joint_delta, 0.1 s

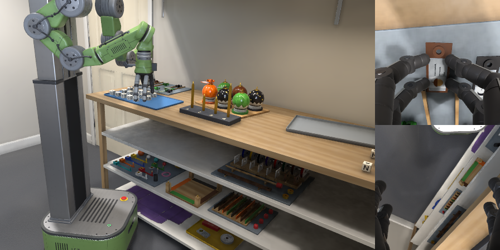R joints -6 -56 90 84 108 162 24, 349 -169 160, 0 0 -100, 0 100 0, 126, tips 18 -74 147, 18 74 147, -18 74 147, -18 -74 147. L joints 79 8 30 66 134 129 16, 166 651 23, 0 1 -100, -79 62 0, 18, tips 18 16 146, 18 -18 146, -18 -18 147, -18 18 147. Torso joints 751. Base. Camera 667 -1439 478, -9 94 -33, 99 11 4

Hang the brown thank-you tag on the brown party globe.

R500500501499500500500500 L494493513506486521502485t500492497i500514495m500515495r500485495 B500500500
